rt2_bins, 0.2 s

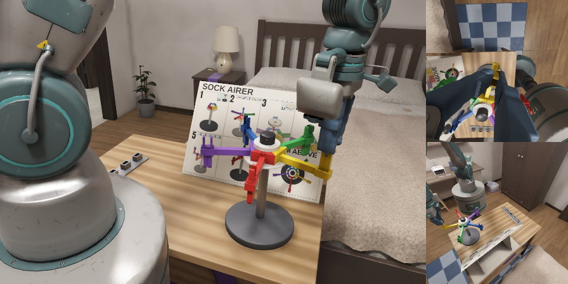R 434 -229 272, 0 0 -100, -100 -2 0, 9. Camera -121 -410 543, 69 58 -44, 65 -76 1

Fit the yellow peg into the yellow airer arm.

0 128 128 124 128 128 128 255
